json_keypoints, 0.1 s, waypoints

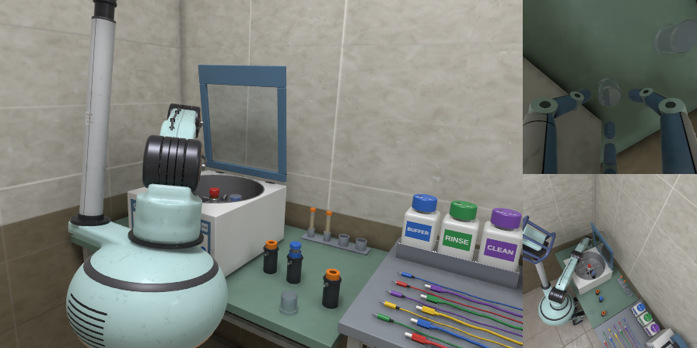R 499 478 790, 4 4 -100, 94 35 5, 62, tips 0 -39 146, 33 20 146, -34 19 146. Base. Camera -601 -596 1296, 82 52 -24, 54 -84 4
{"arm": {"points": [494.2, 473.1, 909.7, 460.8, 464.2, 787.7, 537.5, 492.5, 792.1], "thumb": [0.0, -39.3, 146.0], "index": [33.4, 19.5, 146.4], "middle": [-33.7, 19.2, 146.3]}, "base": [0.0, 0.0, 0.000]}

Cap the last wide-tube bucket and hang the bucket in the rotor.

{"arm": {"points": [494.2, 473.1, 899.7, 463.3, 465.1, 777.8, 535.1, 491.6, 781.9], "thumb": [0.0, -35.3, 146.0], "index": [29.4, 16.5, 146.4], "middle": [-29.7, 17.2, 146.3]}, "base": [0.0, 0.4, 0.000]}
